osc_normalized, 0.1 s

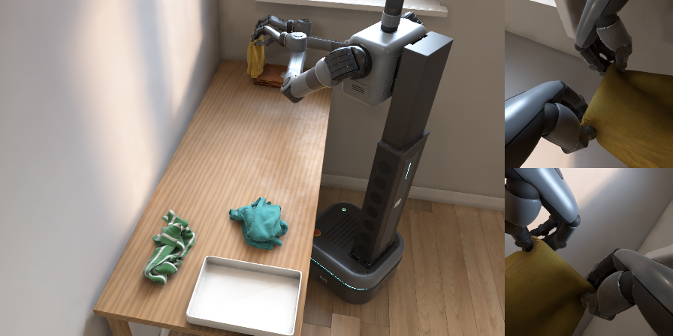R 783 -89 222, 64 52 -57, 38 43 82, 3, tips 17 43 121, 25 62 125, 6 63 126, -13 55 121. L 715 7 224, 63 52 -57, -74 17 -65, 3, tips 16 -42 121, 25 -60 124, 6 -62 125, -13 -54 121. Base. Camera -705 1442 1208, 53 -53 -66, -70 -71 1

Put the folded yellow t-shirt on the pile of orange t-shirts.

[-0.040, -0.028, -0.022, 0.000, -0.002, -0.019, 1.00, 0.000, 0.000, 0.000, 0.000, 0.000, 0.000, 0.000, 0.000, 0.000, 0.000, 0.000, 0.000, -0.036, -0.024, -0.027, 0.002, 0.000, -0.013, 1.00, 0.000, 0.000, 0.000, 0.000, 0.000, 0.000, 0.000, 0.000, 0.000, 0.000, 0.000, 0.000, 0.000, 0.000, 0.000]
